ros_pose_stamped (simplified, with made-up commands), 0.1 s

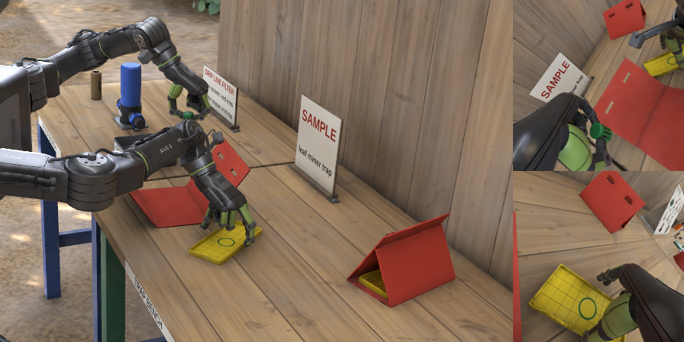R 553 108 31, 0 0 -100, 95 -32 0, 96, tips 15 -9 124, 24 103 125, 6 102 125, -10 40 66, -21 39 60. L 392 367 175, 0 0 -100, -100 -2 0, 10, tips 18 -29 107, 19 -63 108, 6 -45 63, -10 -43 56, -22 -42 51. Base. Camera 842 -1347 823, -15 91 -40, 98 19 7
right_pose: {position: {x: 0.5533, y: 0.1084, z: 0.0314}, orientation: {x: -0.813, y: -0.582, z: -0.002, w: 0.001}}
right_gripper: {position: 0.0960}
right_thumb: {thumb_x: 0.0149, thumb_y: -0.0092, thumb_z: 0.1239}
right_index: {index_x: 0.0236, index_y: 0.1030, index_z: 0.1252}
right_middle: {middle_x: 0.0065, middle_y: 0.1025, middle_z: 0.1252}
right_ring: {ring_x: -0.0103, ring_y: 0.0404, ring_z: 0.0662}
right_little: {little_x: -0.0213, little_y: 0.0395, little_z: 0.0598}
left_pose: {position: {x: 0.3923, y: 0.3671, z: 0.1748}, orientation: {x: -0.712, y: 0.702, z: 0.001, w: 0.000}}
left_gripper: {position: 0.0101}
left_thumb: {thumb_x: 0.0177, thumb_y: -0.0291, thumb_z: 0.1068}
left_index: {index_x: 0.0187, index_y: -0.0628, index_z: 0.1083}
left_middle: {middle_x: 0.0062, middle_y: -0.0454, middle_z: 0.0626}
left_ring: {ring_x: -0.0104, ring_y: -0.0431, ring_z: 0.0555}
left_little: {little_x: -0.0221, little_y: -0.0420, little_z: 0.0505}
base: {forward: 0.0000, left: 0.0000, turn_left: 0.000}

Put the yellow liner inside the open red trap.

right_pose: {position: {x: 0.5532, y: 0.1085, z: 0.0171}, orientation: {x: -0.813, y: -0.582, z: -0.003, w: 0.000}}
right_thumb: {thumb_x: 0.0148, thumb_y: -0.0088, thumb_z: 0.1244}
right_index: {index_x: 0.0237, index_y: 0.1025, index_z: 0.1256}
right_middle: {middle_x: 0.0065, middle_y: 0.1020, middle_z: 0.1252}
right_ring: {ring_x: -0.0104, ring_y: 0.0404, ring_z: 0.0661}
right_little: {little_x: -0.0210, little_y: 0.0395, little_z: 0.0599}
left_pose: {position: {x: 0.3924, y: 0.3671, z: 0.1749}, orientation: {x: -0.713, y: 0.702, z: 0.001, w: 0.000}}
left_gripper: {position: 0.0000}
left_thumb: {thumb_x: 0.0173, thumb_y: -0.0331, thumb_z: 0.1042}
left_index: {index_x: 0.0190, index_y: -0.0554, index_z: 0.1044}
left_middle: {middle_x: 0.0063, middle_y: -0.0454, middle_z: 0.0625}
left_ring: {ring_x: -0.0107, ring_y: -0.0434, ring_z: 0.0554}
left_little: {little_x: -0.0217, little_y: -0.0419, little_z: 0.0504}
base: {forward: 0.0000, left: 0.0001, turn_left: 0.000}
